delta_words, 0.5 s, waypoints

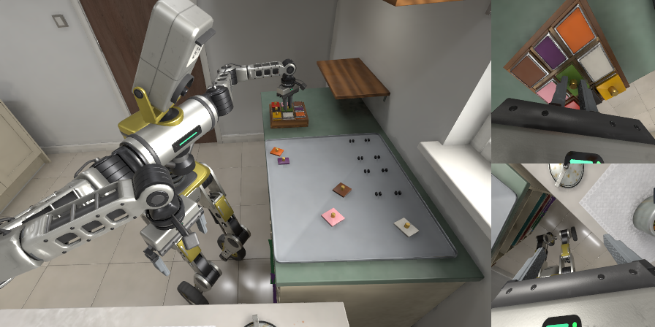R -182 511 288, 0 100 0, -57 0 -82, 110. L 163 680 1163, 0 100 0, -79 0 -61, 22. Base. Camera 753, -6 67 74, 100 8 0

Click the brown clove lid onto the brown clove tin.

R right 0 L right 8 up 33 near 31 ccw 1 open 3 B500500500
